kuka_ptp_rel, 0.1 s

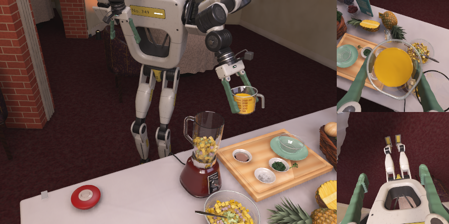R joints 160 -4 -124 88 -47 71 -170, 406 9 440, -30 0 -95, 0 -100 0, 124. L joints 141 35 -138 65 -75 -2 -12, 688 632 380, 28 55 -78, 84 -54 -7, 88. Torso joints 550. Camera 1600 644 922, -78 -26 -56, -34 94 3

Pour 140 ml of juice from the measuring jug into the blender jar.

R: PTP_REL {A1 -0.28, A2 0.00, A3 -0.23, A4 0.08, A5 0.41, A6 -0.12, A7 0.20}
L: PTP_REL {A1 -3.07, A2 -1.64, A3 2.49, A4 -5.43, A5 0.74, A6 -0.67, A7 -4.54}
L: GRIP(68.2)
SET_torso({t1 1.3})
